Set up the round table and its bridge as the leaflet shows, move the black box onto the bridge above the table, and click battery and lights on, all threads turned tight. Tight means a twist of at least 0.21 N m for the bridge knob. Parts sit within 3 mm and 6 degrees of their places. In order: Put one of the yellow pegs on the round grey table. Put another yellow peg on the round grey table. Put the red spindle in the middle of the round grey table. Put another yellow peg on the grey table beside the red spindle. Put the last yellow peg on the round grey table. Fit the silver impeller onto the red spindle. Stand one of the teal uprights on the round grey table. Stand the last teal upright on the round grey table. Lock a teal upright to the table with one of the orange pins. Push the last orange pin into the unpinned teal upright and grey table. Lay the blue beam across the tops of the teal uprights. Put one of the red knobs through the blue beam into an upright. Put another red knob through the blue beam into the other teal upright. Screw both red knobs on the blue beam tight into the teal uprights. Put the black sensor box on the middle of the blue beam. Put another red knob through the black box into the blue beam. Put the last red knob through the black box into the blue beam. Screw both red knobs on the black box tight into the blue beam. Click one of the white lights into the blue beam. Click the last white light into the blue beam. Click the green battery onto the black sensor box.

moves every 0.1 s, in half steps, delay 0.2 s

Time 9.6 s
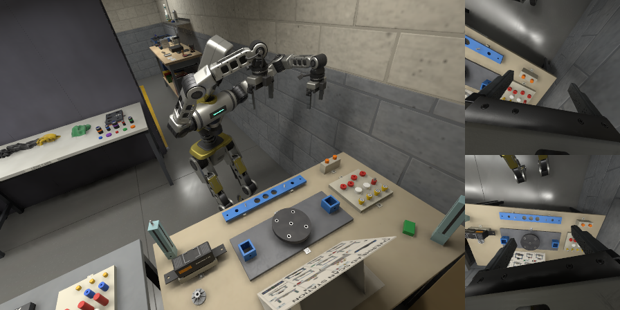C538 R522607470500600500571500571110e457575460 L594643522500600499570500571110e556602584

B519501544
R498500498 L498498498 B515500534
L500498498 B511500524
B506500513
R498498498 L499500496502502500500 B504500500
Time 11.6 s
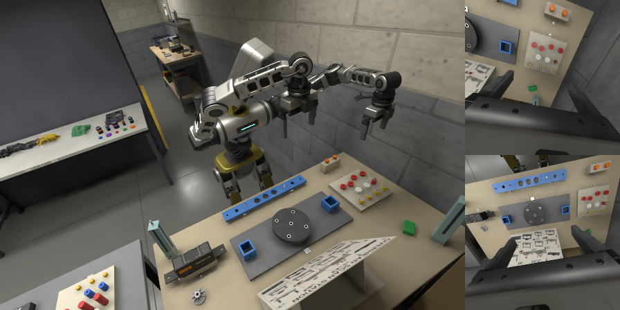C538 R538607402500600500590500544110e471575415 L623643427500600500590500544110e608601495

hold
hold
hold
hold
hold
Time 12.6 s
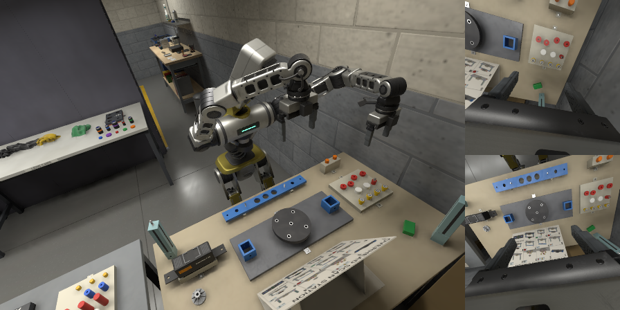C538 R537607400500600500591500542110e471575415 L622646423500600500590500543077e609602493

L490608475
L490610475e513548478
L490612475e512554474
L490612475e506544473
L490610473
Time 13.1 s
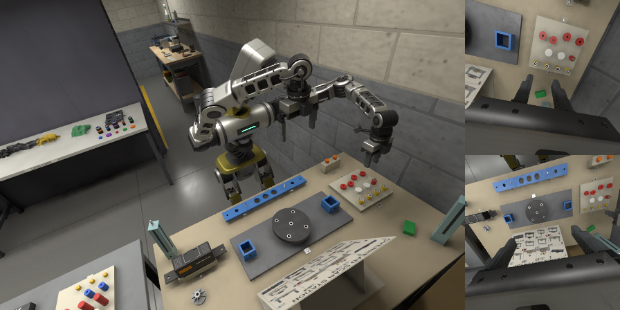C538 R537607400500600500591500542110e471575415 L620674417500600500591500542038e612612489

L490608473
L492608477
L493602481498502500500e494536460
L496582488
L499556496
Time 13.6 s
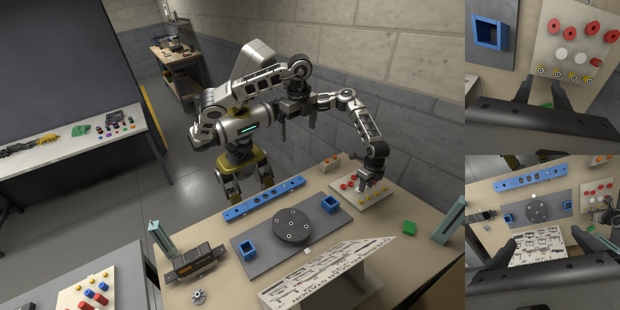C538 R537607400500600500591500542110e471575415 L617704410500600500591500542038e612624479

L500528500
L500508500
L500500500
hold
L500502500
L500518500
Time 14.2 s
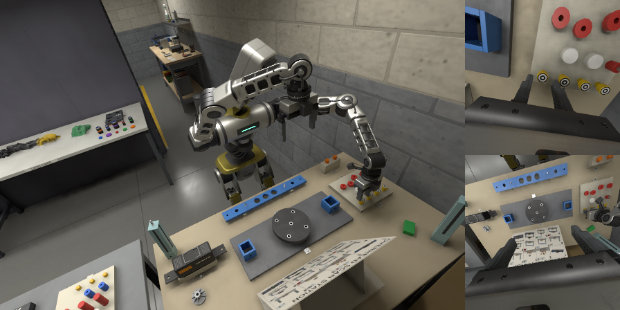C538 R537607400500600500591500542110e471575415 L617714409500600500591500541038e611629475

L500534500
L500538500
L500534500
L500520500
L500506500500500500473
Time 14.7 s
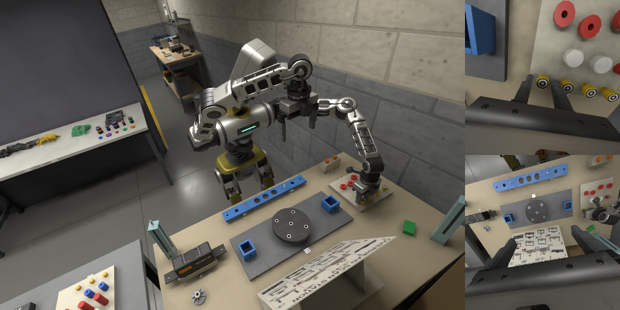C538 R537607400500600500591500542110e471575415 L617721409500600500591500541038e611632473

L500500500
hold
hold
L500496500
L500478500
L498454498
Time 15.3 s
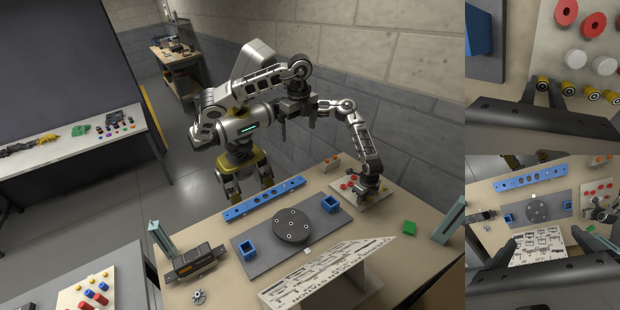C538 R537607400500600500591500542110e471575415 L617723409500600500591500541023e611633472

L480440491e500466502
L455440483
L422456470
L398476459
L385486453502500500500e470484440
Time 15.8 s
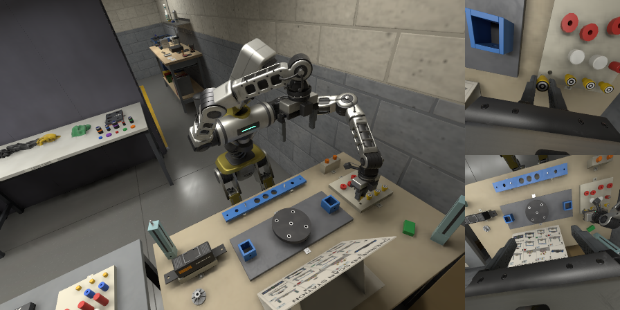C538 R537607400500600500591500542110e471575415 L611710407500600499591500541023e611627473

L383488454e463484433
L385486453e459488436
L385488453e453490434
L385488453
L385488453
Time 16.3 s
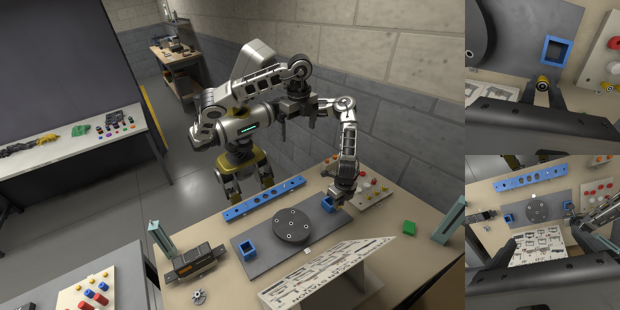C538 R537607400500600500591500542110e471575415 L580706394500600501591499541023e603623458

L385488453
L385486453e425498435
L383486454
L385488453
L388492455
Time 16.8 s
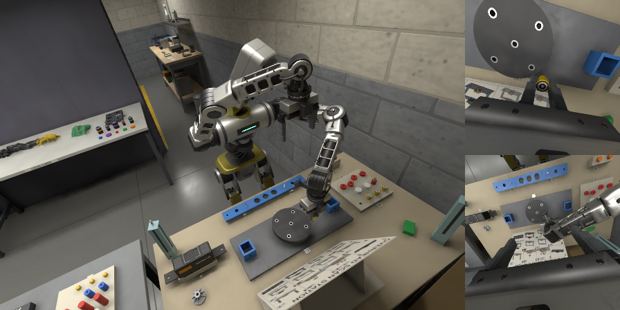C538 R537607400500600500591500542110e471575415 L546702380500600501591500541023e581622437

L396498458e411514459
L433520472
L472540488
L496534499
L502512500
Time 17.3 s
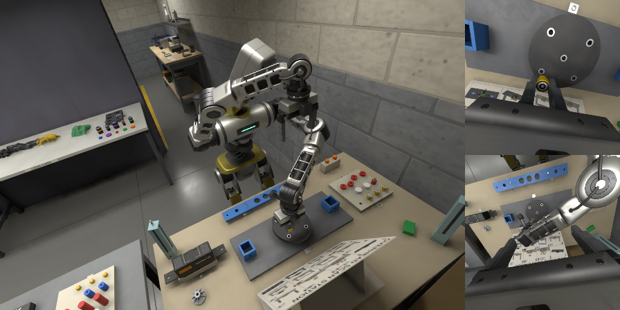C538 R537607400500600500591500542110e471575415 L524705371500600501591500541023e563628428

hold
hold
hold
L502504500
L502508500498500500500
L502510500
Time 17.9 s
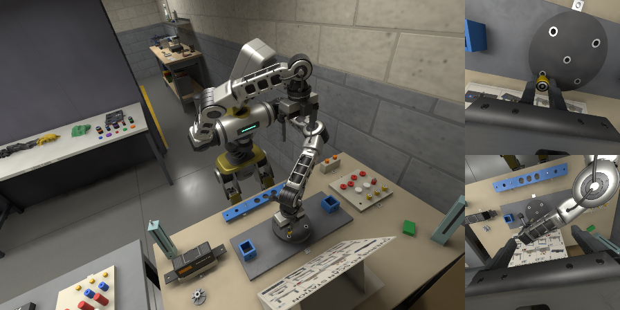C538 R537607400500600500591500542110e471575415 L524707371500600500591500541023e563629428

L500510500
L500510500
L500510500
L500510500
L500512500
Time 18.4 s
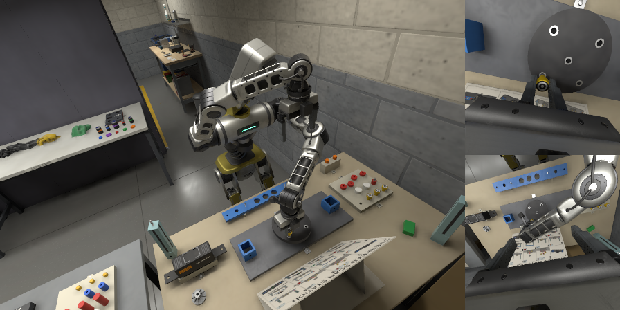C538 R537607400500600500591500542110e471575415 L525710371500600500591500541023e563631428

L500512500
L500510500
L500510500
L500510500
hold
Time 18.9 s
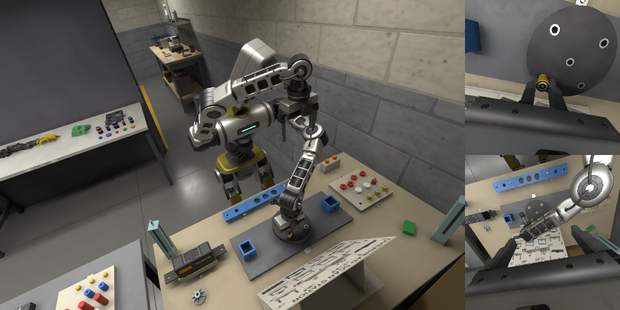C538 R537607400500600500591500542110e471575415 L525712371500600500591500541023e563632428

hold
L500504500500500500514
hold
hold
L500498500
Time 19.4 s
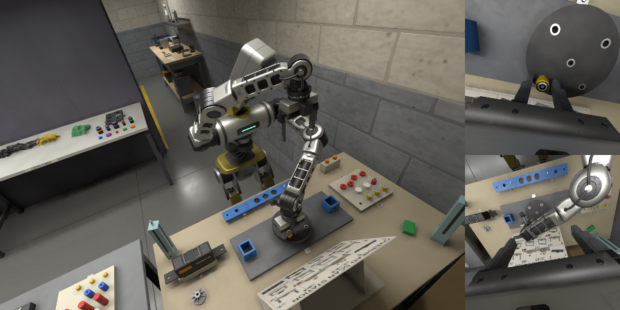C538 R537607400500600500591500542110e471575415 L525714371500600500591500541037e562633428

L500486500
L500464500
L504444501e509462503
L513432504e515450508
L541444516
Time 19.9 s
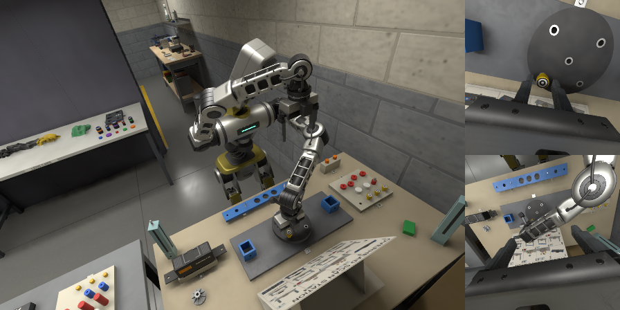C538 R537607400500600500591500542110e471575415 L525709371500600499591501541037e563631428

L582476534
L612502545
L619508548e592488556
L617508550e582490558
L617508550e577496563
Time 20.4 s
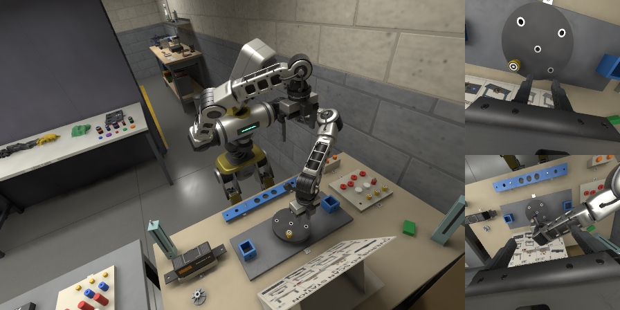C538 R538607400500600500591500543110e471575415 L544700379500600499591501541037e578622435

L619510548e569498566
L619510548
L617508548
L617508548
L619510548e541508564
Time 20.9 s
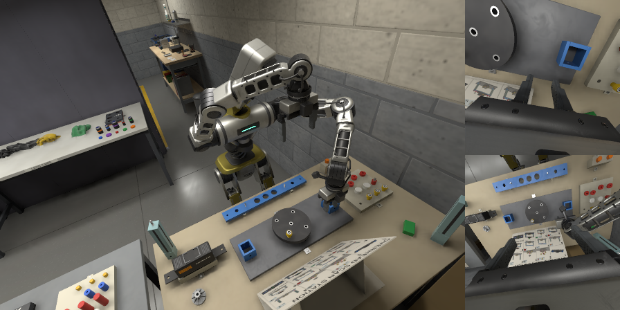C538 R537607400500600500591500542110e471575415 L579703394499600499591501541037e602621457

L619510548e532502560
L617508548
L617508548
L617510548
L615514547
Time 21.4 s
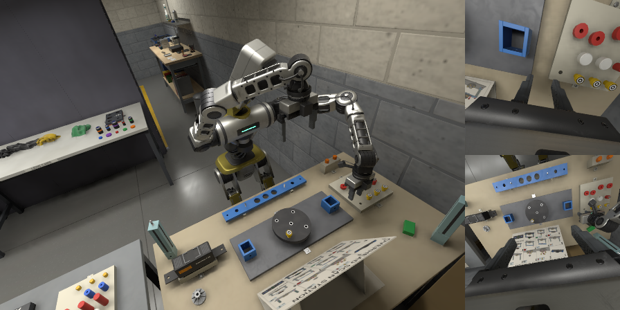C538 R537607400500600500591500542110e471576415 L607705406500600499591501541037e610623471

L587526535e507516519
L543546517e501520496
L513544504502500498500e498518486
L500524500
hold
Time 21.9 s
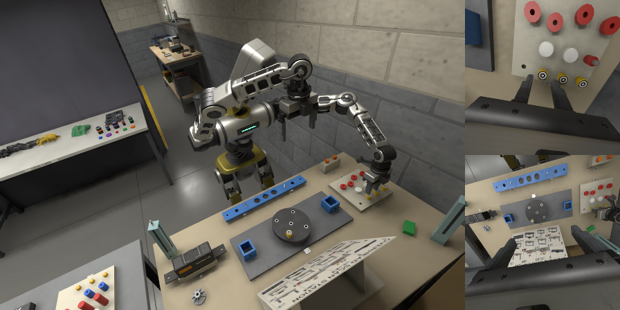C538 R537607400500600500591500543110e471575415 L629713415499600500591501541037e613629479

hold
hold
L500516500
L500534500
L500542500
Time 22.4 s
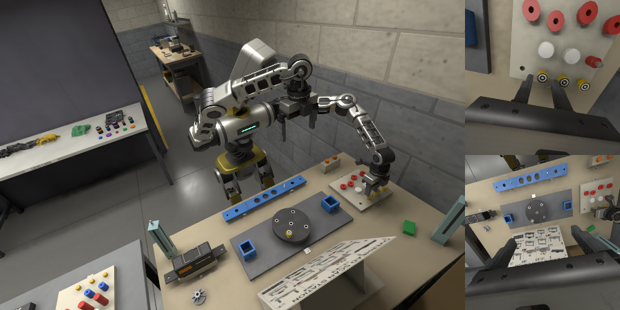C538 R537607400500600500591500542110e471575415 L629714415500600500591500541037e613630478

L500536498
L500520500
L498506500500500500474
L500500500
hold
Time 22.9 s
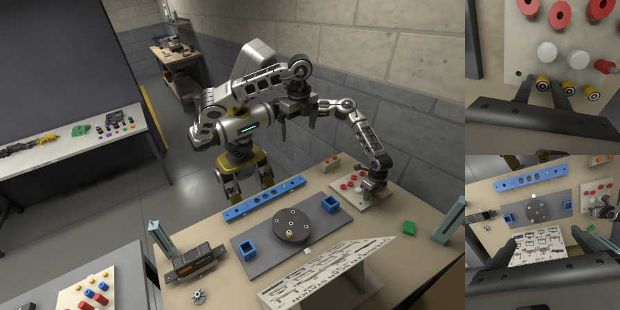C538 R537607400500600500591500542110e471575415 L629723415500600500591500541037e612634476

hold
L500496500
L500476500
L496454499
L477436496e503462518
L454430491e502460512
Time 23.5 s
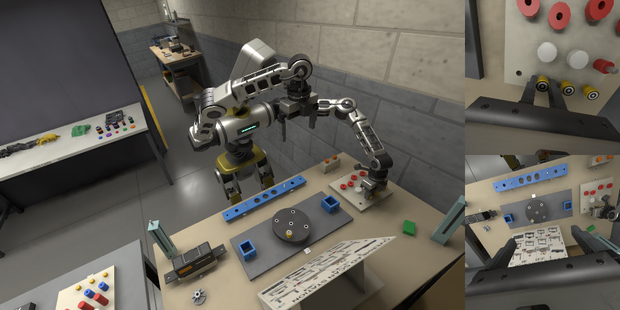C538 R538607400500600500591500542110e471575415 L629719414500600500591500541023e612632478

L421440484e498464502
L393456478e494470491
L379468477e488470478
L377472477e485474466
L377478477e481480458
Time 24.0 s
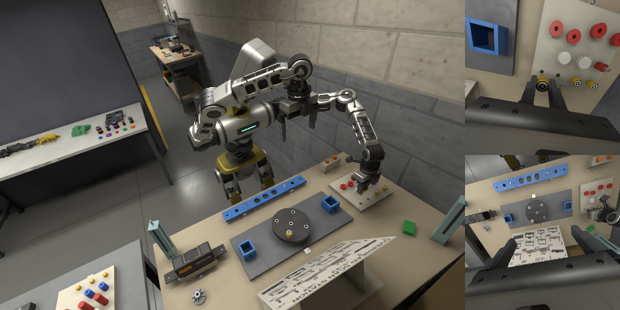C538 R537607400500600500591500543110e470575415 L612705411500600500591500541023e612624478

L377484475e475482447
L375492475e471486442
L375496475e463488435
L375500475e454492428
L377500475e448492429
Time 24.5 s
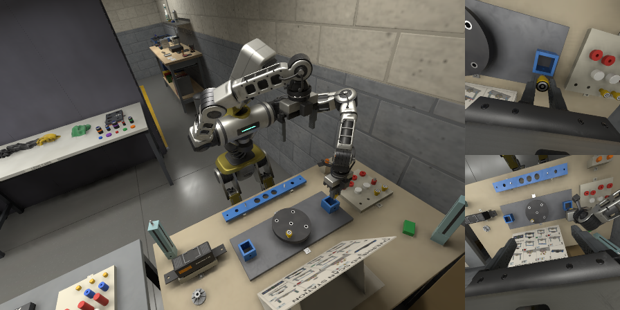C538 R537607400500600500591500543110e471575415 L579700405501600500591499541023e606618466

L377500475
L375500475
L375500475
L375500475e417500436
L379502477
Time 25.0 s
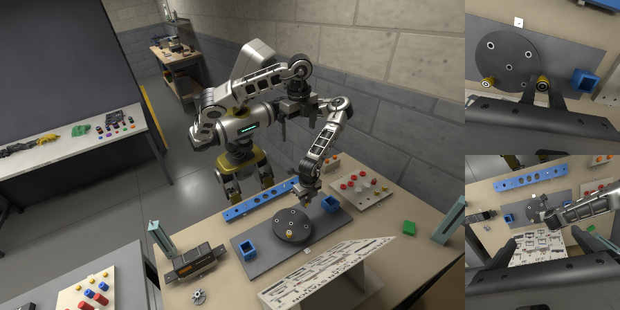C538 R537607400500600500591500542110e471575415 L545700398500600501591499541023e591617446

L389508477498500500500
L427528485
L469544495
L496534499
hold
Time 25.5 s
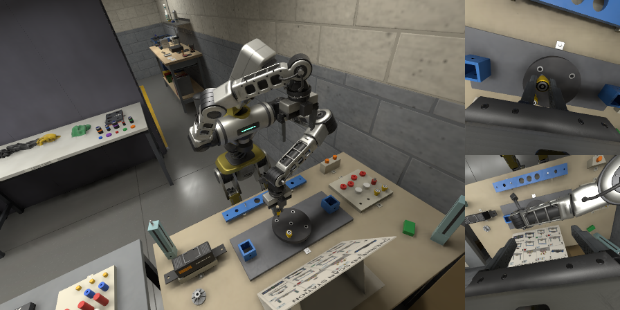C538 R537607400500600500591500542110e471575415 L516702392501600500591499541023e570621431

hold
hold
L500502500
L500506500
L500508502
L500510500
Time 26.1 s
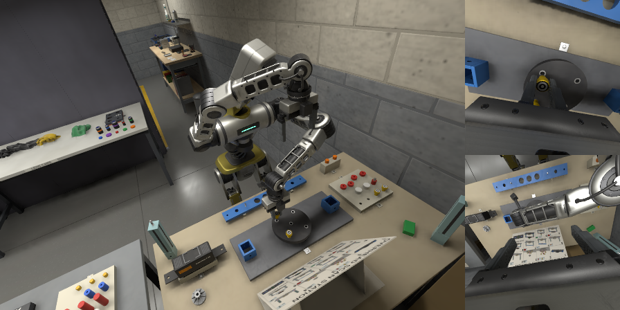C538 R537607400500600500591500542110e471575415 L515707392500600500591500542023e569623431

L500512500
L500512500
L500510500
L500510500
L500512500e496498499
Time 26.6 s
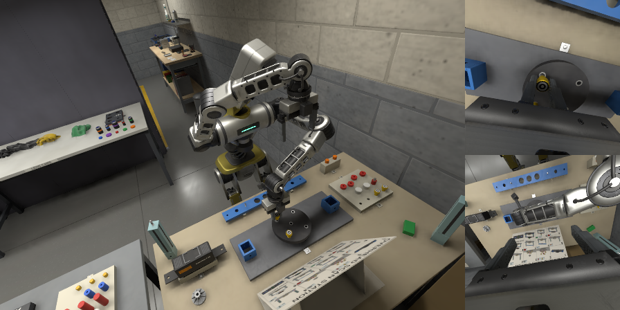C538 R537607400500600500591500542110e471575415 L515710392500600500591500541023e569625430

L500510500
L500510500
L500512500
L500508500
hold
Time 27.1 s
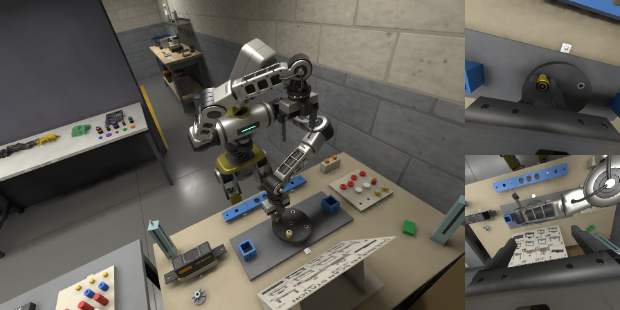C538 R537607400500600500591500542110e471575415 L515713392500600500591500541023e568626430

hold
L500500500
hold
hold
hold
L500500500500500500514
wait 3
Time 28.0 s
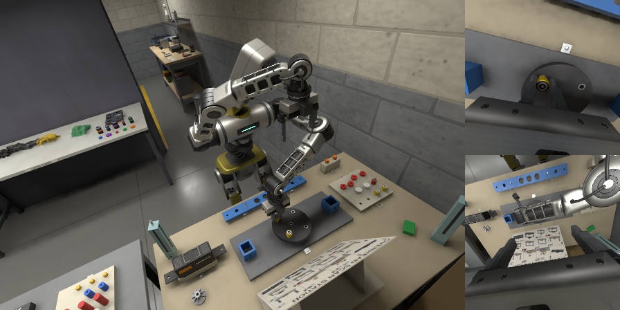C538 R537607400500600500591500542110e471575415 L515713392500600500591500541036e568626430

L500492500
L500472500
L502452502
L511436502
L532440509
L573466525e563466539
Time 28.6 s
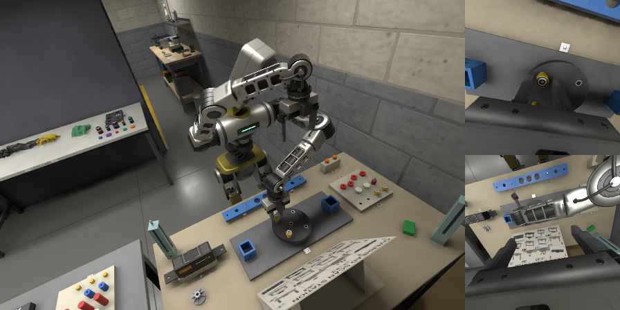C538 R537607400500600500591500542110e471575415 L515708392500600500591500542037e569623431

L607492538e586476555
L620504542e591490565
L620506542502500500497e586496571
L618504542502500500497e579498577
L618504542e572500582
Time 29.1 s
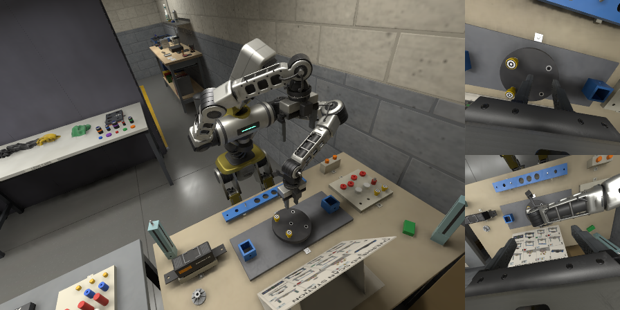C538 R538607400500600500591500543110e471575415 L536700399500600499591500541037e587616442

L620504542e564504585
L620506540e556508586
L618504540e548508588
L618504540e542520588
L620504540e536530589
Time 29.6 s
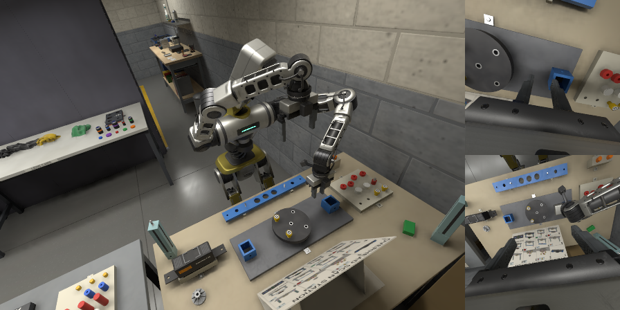C538 R537607400500600500591500543110e471575415 L568701410500600500591500541034e606617465

L620506542
L620504542
L618504542
L618506540
L620506540
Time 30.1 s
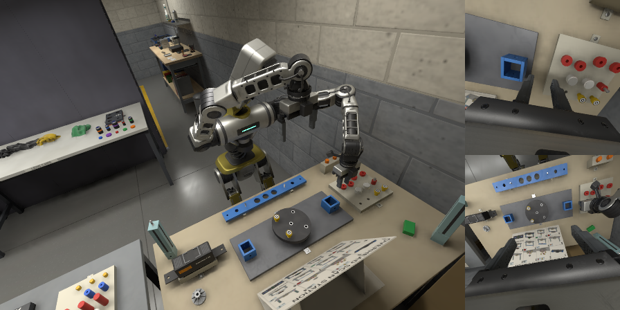C538 R537607400500600500591500542110e471575415 L600702422500600500591500541034e614623488

L620504540
L618504540
L613510539
L596520533
L553538518
